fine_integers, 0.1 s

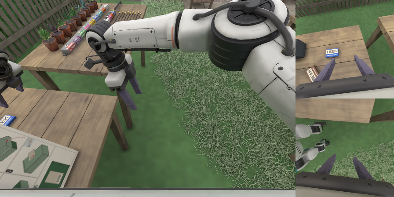R 459 49 948, -5 -27 -96, 98 -19 0, 71. L 491 595 922, 7 51 -86, 99 -13 0, 79. Base. Head 0 53. Camera 144 0 1362, 61 0 -79, 0 -100 0
45853,4887,94791,22711,18779,-3212,7096,49096,59454,92165,-20568,-17947,-5661,7883,0,0,0,3,9187

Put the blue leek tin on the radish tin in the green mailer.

45856,4873,94794,22710,18774,-3219,7096,46792,63652,90163,-20547,-17967,-5718,7883,2,-2,-1,-27,9184
